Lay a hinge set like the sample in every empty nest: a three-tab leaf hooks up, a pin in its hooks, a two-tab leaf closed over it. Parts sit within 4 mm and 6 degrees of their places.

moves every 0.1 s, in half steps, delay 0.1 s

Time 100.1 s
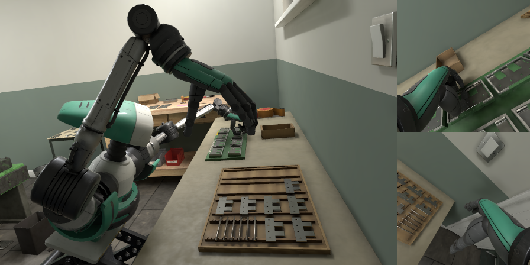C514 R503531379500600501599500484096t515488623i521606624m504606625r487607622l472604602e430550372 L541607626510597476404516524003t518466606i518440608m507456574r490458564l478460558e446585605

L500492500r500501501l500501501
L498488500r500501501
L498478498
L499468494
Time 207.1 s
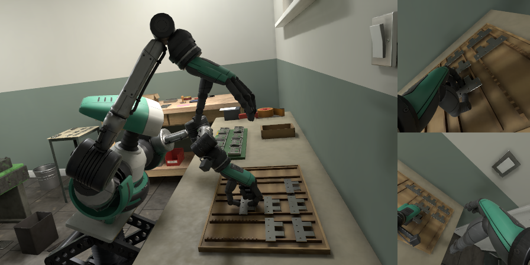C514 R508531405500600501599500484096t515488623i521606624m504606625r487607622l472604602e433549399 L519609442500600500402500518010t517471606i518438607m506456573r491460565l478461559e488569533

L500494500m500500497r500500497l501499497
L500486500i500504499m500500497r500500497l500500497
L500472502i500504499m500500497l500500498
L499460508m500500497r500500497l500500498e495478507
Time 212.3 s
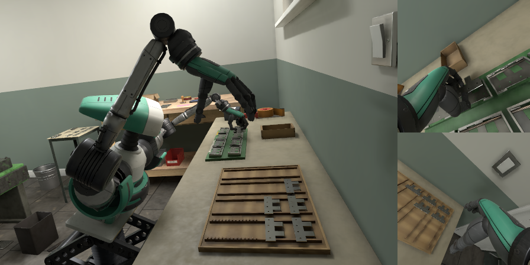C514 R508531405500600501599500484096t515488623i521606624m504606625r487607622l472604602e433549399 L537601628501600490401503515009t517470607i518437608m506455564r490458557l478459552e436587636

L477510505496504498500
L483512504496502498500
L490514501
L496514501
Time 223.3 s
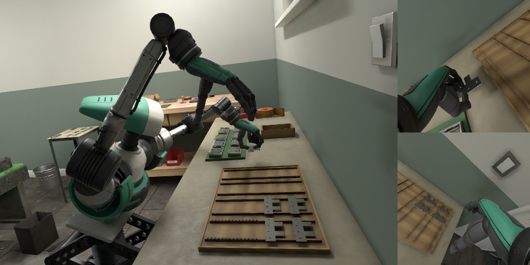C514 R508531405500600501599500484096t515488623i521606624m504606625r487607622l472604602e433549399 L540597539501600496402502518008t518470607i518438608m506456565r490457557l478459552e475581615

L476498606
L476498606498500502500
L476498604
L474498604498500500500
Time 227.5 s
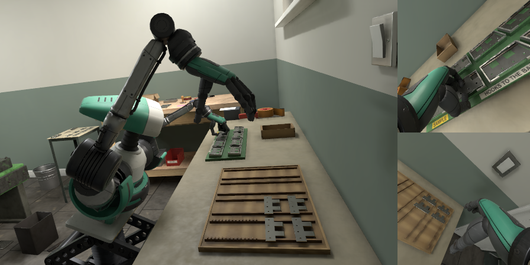C514 R508531405500600501599500484096t515488623i521606624m504606625r487607622l472604602e433549399 L513606632502600502402501519008t517470607i518438607m506456565r490457557l478459552e412591635

Lt500502500i500498500
Lt500503500i500498500
Lt500503500i500497500
Lt500504500i500495500m500500502r500501501l500501501
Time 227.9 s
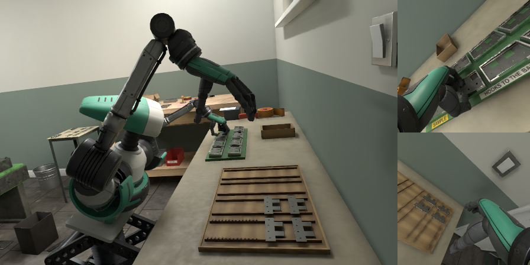C514 R508531405500600501599500484096t515488623i521606624m504606625r487607622l472604602e433549399 L512606632501600502402501519012t517472607i518436607m506456565r490457557l478459552e412591635

Lt500504500i499496500m500501505r500502503l501502503
Lt500503499m500501507r500503504l501503503
Lt500500499m500500506r500501506l501501505
Lm500500504r500500505
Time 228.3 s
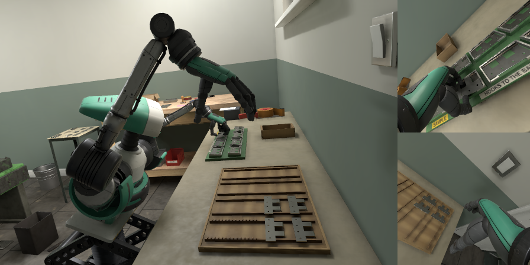C514 R508531405500600501599500484096t515488623i521606624m504606625r487607622l472604602e433549399 L512606632501600502402501519018t517477607i517432607m506457570r490460560l479461555e412591635

L494502501t500498500m500500503
L490506503r500500502l500500502
L490504503r500500502l500500502
L492500501
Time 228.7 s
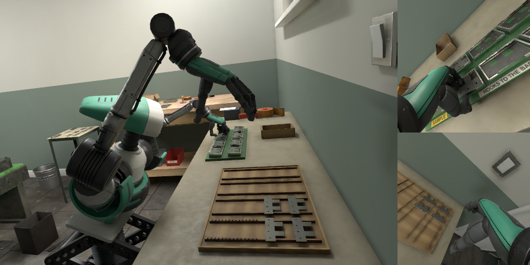C514 R508531405500600501599500484096t515488623i521606624m504606625r487607622l472604602e433549399 L511607632501600503402501519016t517475607i517432607m506457574r490460565l479461559e410591635

L494498501
L498496502
L500490500
L500484498
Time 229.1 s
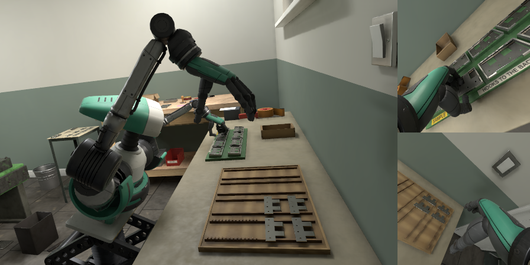C514 R508531405500600501599500484096t515488623i521606624m504606625r487607622l472604602e433549399 L510606633501600502402501519016t517475607i517432607m506457574r490460566l479461560e410591635

L500474498
L501464492
L504460470
L509462445e532496504
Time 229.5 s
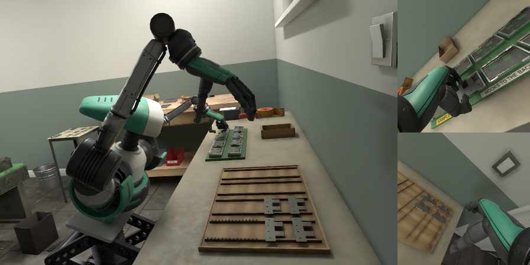C514 R508531405500600501599500484096t515488623i521606624m504606625r487607622l472604602e433549399 L511599630502600502402501519016t517475607i517432607m506457574r490460566l479461560e413590636

L515474419e534498504
L517486401e534498504
L518494393
L518498391
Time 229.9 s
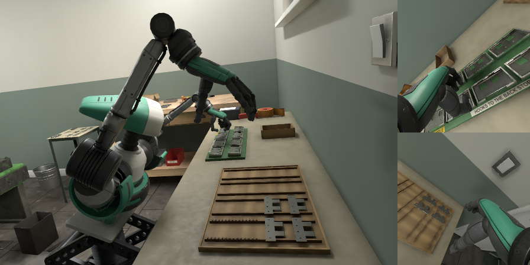C514 R508531405500600501599500484096t515488623i521606624m504606625r487607622l472604602e433549399 L514595613501600503402501519016t517475607i517432607m506457574r490460566l479461560e418590636

L518500389
L518502389
L518500391498500500500
L518500391
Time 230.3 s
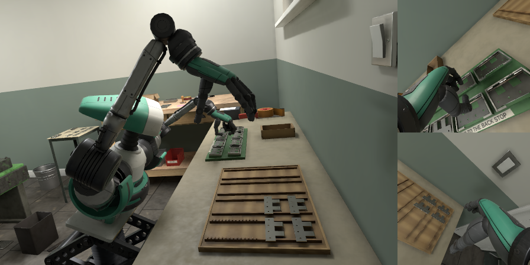C514 R508531405500600501599500484096t515488623i521606624m504606625r487607622l472604602e433549399 L519595587501600503402501519016t517475607i517432607m506457574r490460566l479461560e434586636

L518500391
L518500391
L518500393
L518500393e592484456
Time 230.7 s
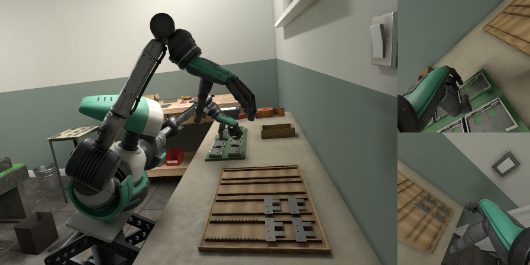C514 R508531405500600501599500484096t515488623i521606624m504606625r487607622l472604602e433549399 L523595567501600502402501519016t517475607i517432607m506457574r490460566l479461560e449585632

L518500391498500502500e589482449
L518498391
L518500391
L518498391
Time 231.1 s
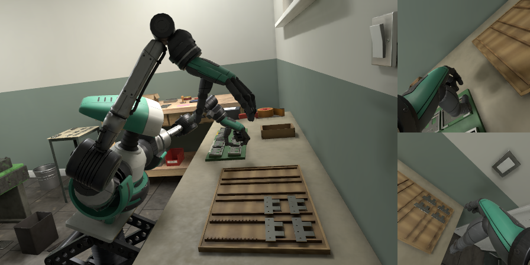C514 R508531405500600501599500484096t515488623i521606624m504606625r487607622l472604602e433549399 L528595541500600502402500519016t517475607i517432607m506457574r490460566l479461560e473581617

L518500391
L518500391e561482417
L518500391498498500500e551476416
L518500393e546482409
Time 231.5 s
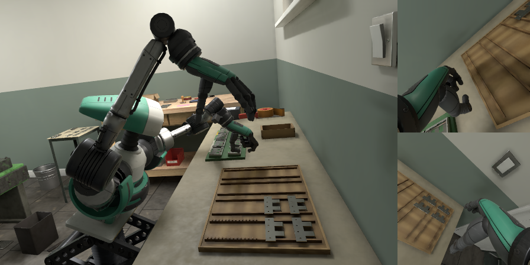C514 R508531405500600501599500484096t515488623i521606624m504606625r487607622l472604602e433549399 L532595517500600501402500518016t517475607i517432607m506457574r490460566l479461560e487577599

L518500393e541488404
L520500392e533488401
L520500392e525488400
L520498394e515484401
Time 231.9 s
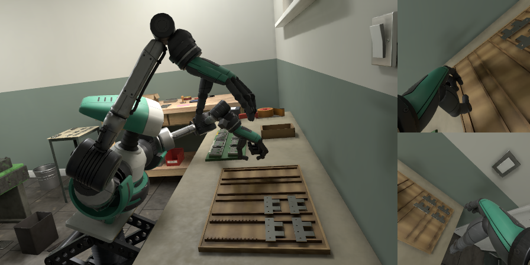C514 R508531405500600501599500484096t515488623i521606624m504606625r487607622l472604602e433549399 L537596494500600501402499518016t517475607i517432607m506457574r490460566l479461560e495574578

L517500403
L515500415
L513506433
L511506449
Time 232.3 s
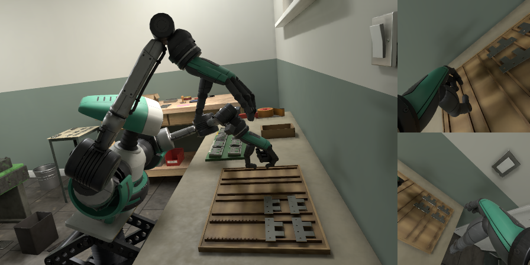C514 R508531405500600501599500484096t515488623i521606624m504606625r487607622l472604602e433549398 L540596477500600501402499518016t517475607i517432607m506457574r490460566l479461560e496572563

L506504467496500499500
L503502478
L501500490
hold
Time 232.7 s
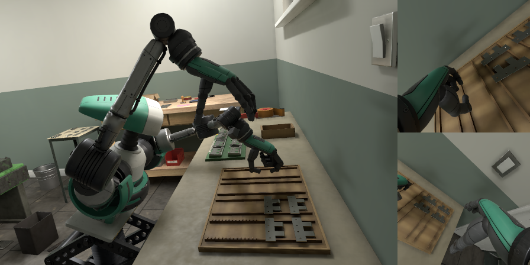C514 R508531405500600501599500484096t515488623i521606624m504606625r487607622l472604602e433549398 L541597470500600500402500518016t517475607i517432607m506457574r490460566l479461560e495573555

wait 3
L500498502
hold
L500498502
hold
hold
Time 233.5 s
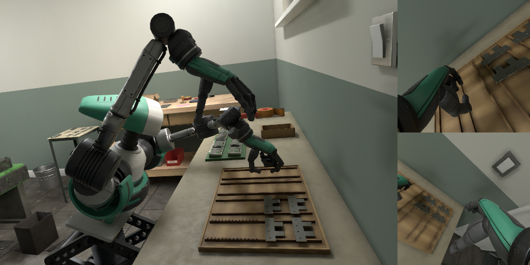C514 R508531405500600501599500484096t515488623i521606624m504606625r487607622l472604602e433549398 L541597471500600500402500518016t517475607i517432607m506457574r490460566l479461560e495573555

hold
B500497500
B500489500
B500478500
B500466500
B499456499
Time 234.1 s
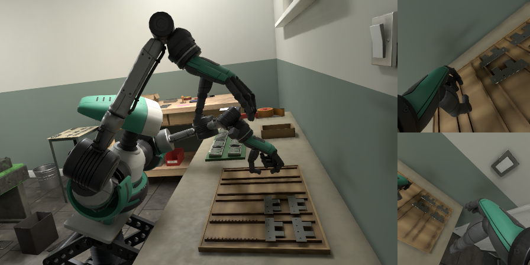C514 R507531402500600500599500484096t515488623i521606624m504606625r487607622l472604602e432549394 L541597467500600499402500518016t517475607i517432607m506457574r490460566l479461560e495573551

B499448499
B499443500
B499441500
B499441500
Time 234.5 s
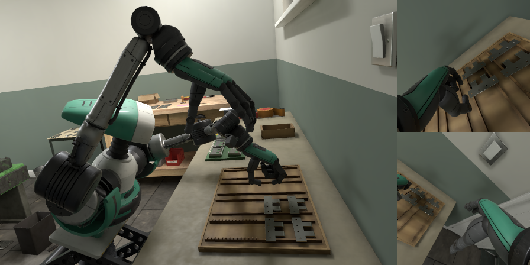C514 R503531380500600501599500484096t515488623i521606624m504606625r487607622l472604602e428549373 L537597446500600500402500518016t517475607i517432607m506457574r490460566l479461560e491573530

B500443500
B500448500
B499455499
B499464499
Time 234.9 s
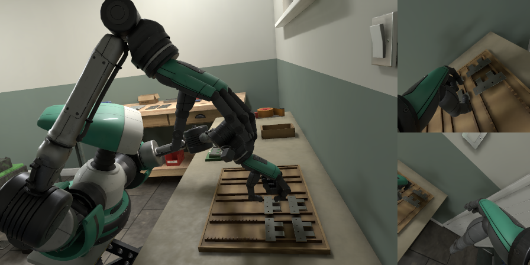C514 R499532356500600501599500484096t515488623i521606624m504606625r487607622l472604602e424549350 L533597421500600500402500518016t517475607i517432607m506457574r490460566l479461560e487573506

B500475500
B500488500
L501500506500500500500
hold
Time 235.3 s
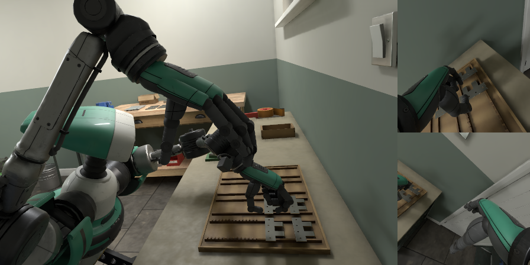C514 R496532344500600501599500484096t515488623i521606624m504606625r487607622l472604602e422549338 L530597409500600500402500518016t517475607i517432607m506457574r490460566l479461560e485573495

hold
hold
hold
hold
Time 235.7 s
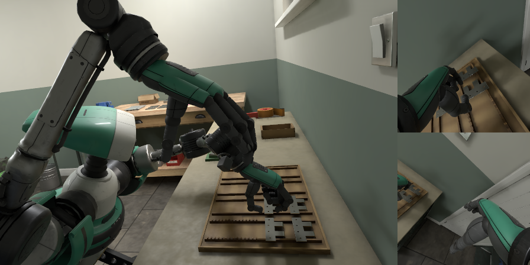C514 R497531345500600501599500484096t515488623i521606624m504606625r487607622l472604602e422549339 L530597411500600500402500518016t517475607i517432607m506457574r490460566l479461560e485573495

hold
hold
hold
hold
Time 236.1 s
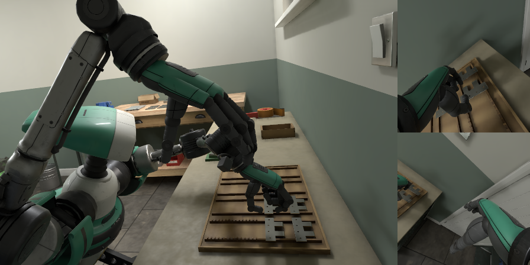C514 R497531345500600501599500484096t515488623i521606624m504606625r487607622l472604602e422549338 L530597410500600500402500518016t517475607i517432607m506457574r490460566l479461560e485573495

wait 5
L500504500
L500512500
L500522500
L500528500
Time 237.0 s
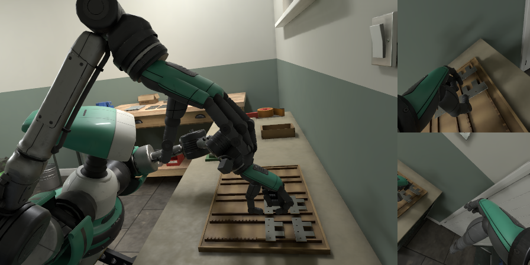C514 R497531345500600501599500484096t515488623i521606624m504606625r487607622l472604602e422549338 L531599410500600500402500518016t517475607i517432607m506457574r490460566l479461560e485573495

L500526498
L498518498
L498508500
hold
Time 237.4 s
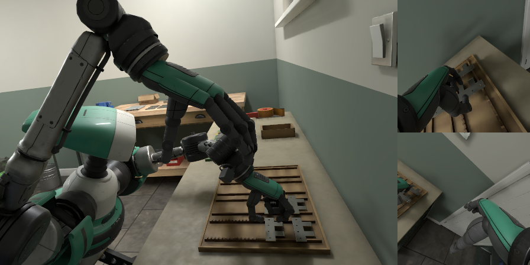C514 R497531345500600501599500484096t515488623i521606624m504606625r487607622l472604602e422549338 L531604410500600500402500518016t517475607i517432607m506457574r490460566l479461560e486576496

hold
hold
L498512500
L496522499
L498522500
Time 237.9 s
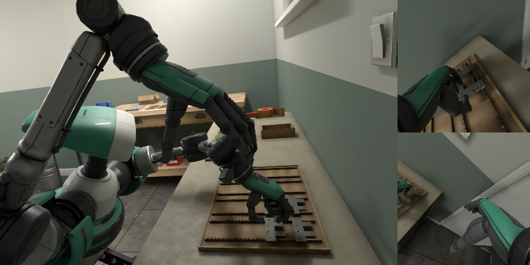C514 R497531345500600501599500484096t515488623i521606624m504606625r487607622l472604602e422549338 L530605410500600500402500518016t517475607i517432607m506457574r490460566l479461560e486577496

L500516500
L500512500
L498508502
hold
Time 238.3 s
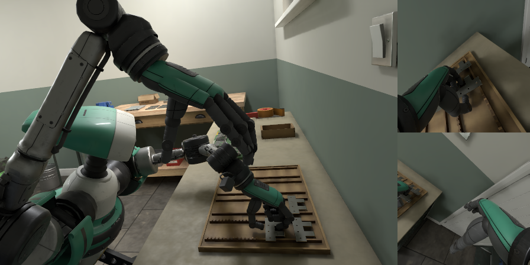C514 R497531345500600501599500484096t515488623i521606624m504606625r487607622l472604602e422549338 L530609410500600500402500518016t517475607i517432607m506457574r490460566l479461560e486579496

L500500500
hold
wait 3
Lt501495500i501505500
hold
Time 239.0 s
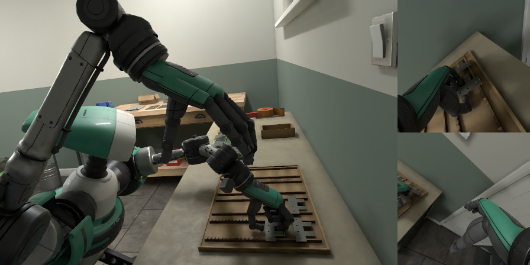C514 R497531345500600501599500484096t515488623i521606624m504606625r487607622l472604602e422549338 L530609410500600500402500518016t517475607i517432607m506457574r490460566l479461560e486579496

hold
Lt500498500i500505501
Lt500502499i500501499
Lt499499498i500503498m500500497r500500497l500500498
L500496500t500498498l501500497
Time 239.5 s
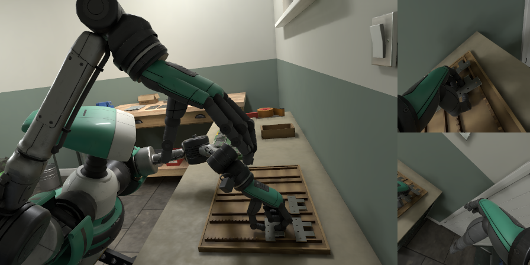C514 R497531345500600501599500484096t515488623i521606624m504606625r487607622l472604602e422549338 L530609410500600500402500518010t517472606i518437607m506457574r490460566l479461559e486579496

L500490500t500496499i500503499m500500497r500500497
L500480502m500500497r500500497l501499497
L499468504i500504499m500500497r500500497
L500460516i501504499m500500497r500500497l500500498
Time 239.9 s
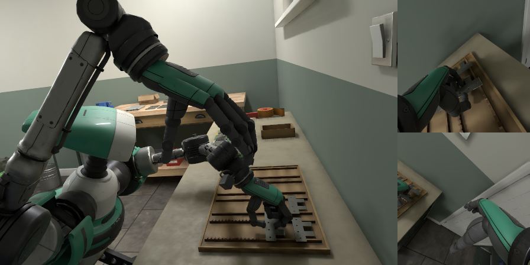C514 R497531345500600501599500484096t515488623i521606624m504606625r487607622l472604602e422549338 L531605410500600500402500518008t517470606i518437607m507456569r490460562l479460555e486577496

L499456536m500500497r500500497l500500498e498478530
L500462564e501484557
L499474589m500500497r500499498l500499498e500498581
L499488603e496508592
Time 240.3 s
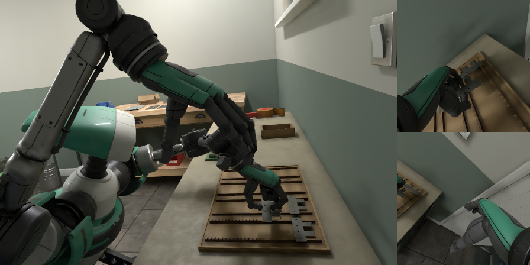C514 R497532345500600501599500484096t515488623i521606624m504606625r487607622l472604602e422549339 L530599420500600500402500518008t518470606i518437608m507456566r490460559l479460553e486574502

L498494607e487506601
L498500609i500505498m500499499r499499499
L498500607
L498500607
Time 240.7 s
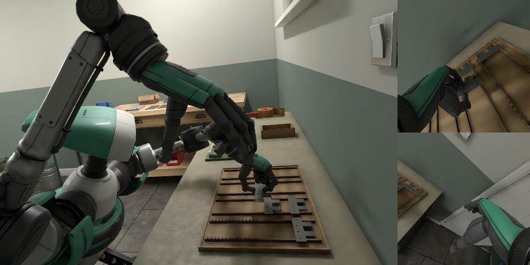C514 R497531345500600501599500484096t515488623i521606624m504606625r487607622l472604602e422549338 L530598443501600500402501518008t518470606i518437608m507456564r490459558l479459552e483576523

L500498607502500500500
L500498607e457510585
L498500607e451510580
L498500607e446514578
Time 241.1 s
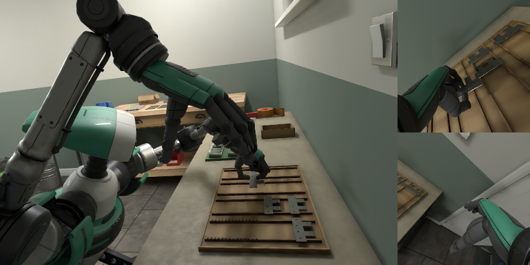C514 R497532345500600501599500484096t515488623i521606624m504606625r487607622l472604602e422549339 L530598465501600500402501518009t518470606i518437608m507455564r490458558l478459552e476580542

L498498607e442514571
L498498607502502500500e439510565
L501498605
L501498605
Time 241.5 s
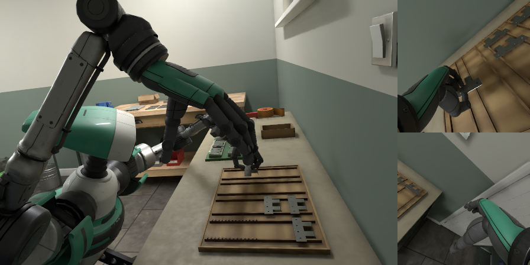C514 R497531345500600501599500484096t515488623i521606624m504606625r487607622l472604602e422549338 L529598488501600501402501519009t518470606i518437608m507455564r490458558l478459552e463583557

L498500607
L500498607
L501498605502500498500
L501498605
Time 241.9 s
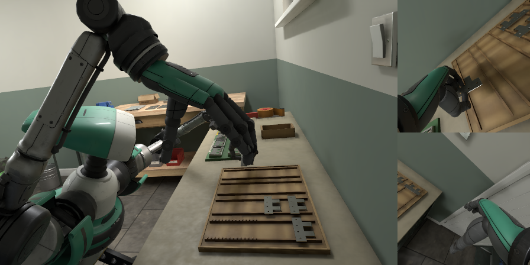C514 R497531345500600501599500484096t515488623i521606624m504606625r487607622l472604602e422549338 L529598511501600501402500519009t518470606i518437608m507455564r490458558l478459552e449585567

L500498607
L500500607
L498498607
L498500607
